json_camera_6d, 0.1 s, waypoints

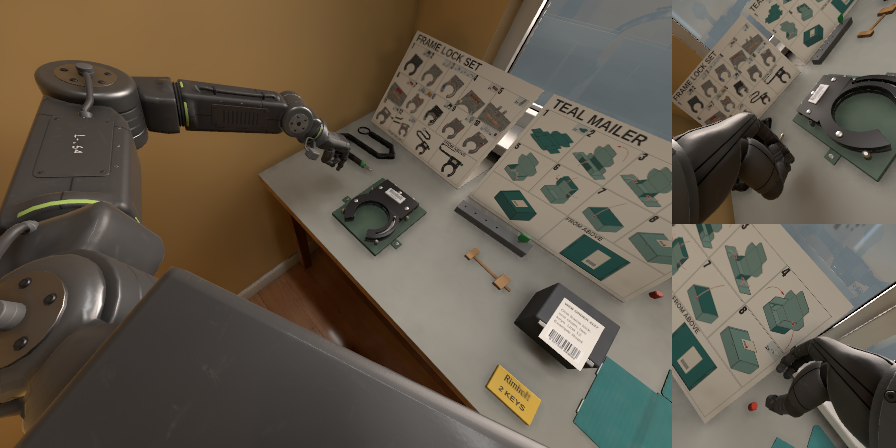R 727 81 455, -1 53 85, 55 -70 44, 30, tips 13 18 105, 20 61 105, 5 61 105, -8 34 55, -18 32 50. L 4 -154 662, 0 54 84, -90 37 -24, 0, tips 17 -37 67, 15 -40 104, 5 -37 63, -8 -34 56, -19 -32 50. Base. Camera 1368, 0 -54 -84
{"right": {"position": [0.727, 0.081, 0.455], "rotation": [-0.832, -0.478, 0.282, 0.555, -0.704, 0.443], "gripper": 0.030, "thumb": [0.013, 0.018, 0.105], "index": [0.020, 0.061, 0.105], "middle": [0.005, 0.061, 0.105], "ring": [-0.008, 0.034, 0.055], "little": [-0.018, 0.032, 0.050]}, "left": {"position": [0.004, -0.154, 0.662], "rotation": [0.436, 0.758, -0.485, -0.900, 0.366, -0.237], "gripper": 0.000, "thumb": [0.017, -0.037, 0.067], "index": [0.015, -0.040, 0.104], "middle": [0.005, -0.037, 0.063], "ring": [-0.008, -0.034, 0.056], "little": [-0.019, -0.032, 0.050]}, "base": [0.000, 0.000, 0.000]}

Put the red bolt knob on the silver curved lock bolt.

{"right": {"position": [0.763, 0.143, 0.519], "rotation": [-0.747, -0.561, 0.357, 0.665, -0.633, 0.395], "gripper": 0.029, "thumb": [0.013, 0.018, 0.105], "index": [0.020, 0.060, 0.105], "middle": [0.005, 0.060, 0.106], "ring": [-0.008, 0.034, 0.055], "little": [-0.018, 0.033, 0.050]}, "left": {"position": [0.004, -0.153, 0.663], "rotation": [0.436, 0.759, -0.484, -0.900, 0.367, -0.236], "gripper": 0.000, "thumb": [0.018, -0.037, 0.068], "index": [0.015, -0.041, 0.104], "middle": [0.005, -0.037, 0.063], "ring": [-0.009, -0.034, 0.056], "little": [-0.019, -0.033, 0.051]}, "base": [0.000, 0.000, 0.000]}
